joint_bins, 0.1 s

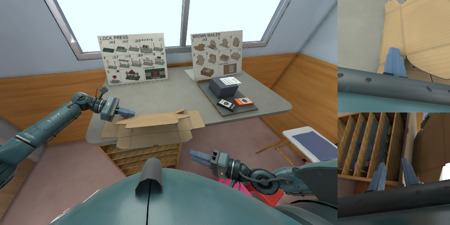R joints 53 80 -117 140 -79 -26 -155, 281 -130 1, 58 75 -32, 11 31 94, 32. L joints 49 43 -53 79 -55 70 -81, 498 119 44, -7 -91 -40, -100 8 -1, 0. Torso joints 346. Base. Head -7 46. Camera 108 -10 435, 69 -8 -72, -12 -99 0

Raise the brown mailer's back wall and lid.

136 108 127 125 146 114 130 75 128 128 128 128 128 128 129 0 127 128 128 128 128 128
